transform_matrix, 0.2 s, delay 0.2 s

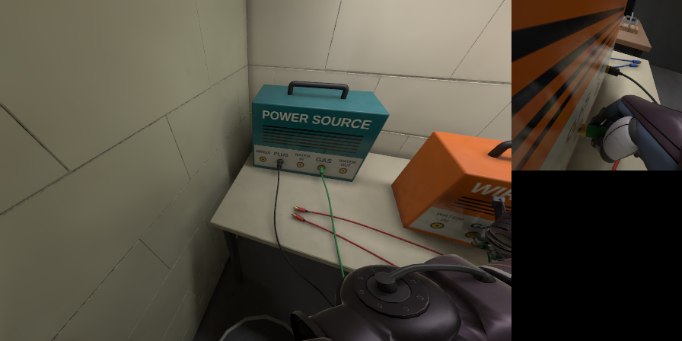R 17 -721 860, 39 -25 -89, -78 -61 -17, 0, tips 7 39 100, 21 53 107, 4 45 104, -8 37 47, -19 35 43. Base. Head -28 43. Camera 118 -42 1360, 65 -34 -68, -46 -89 0
matrix: 0.496 -0.778 0.386 0.017 -0.756 -0.605 -0.248 -0.721 0.427 -0.169 -0.888 0.860; gripper: 0.000; thumb: 0.007 0.039 0.100; index: 0.021 0.053 0.107; middle: 0.004 0.045 0.104; ring: -0.008 0.037 0.047; little: -0.019 0.035 0.043
base: 0.000 0.000 0.000
head: -0.483 0.750

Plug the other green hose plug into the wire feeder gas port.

matrix: 0.502 -0.767 0.399 0.017 -0.746 -0.618 -0.249 -0.717 0.438 -0.172 -0.883 0.860; thumb: 0.020 0.074 0.075; index: 0.014 0.021 0.091; middle: 0.003 0.026 0.091; ring: -0.009 0.036 0.047
base: 0.000 0.000 0.001
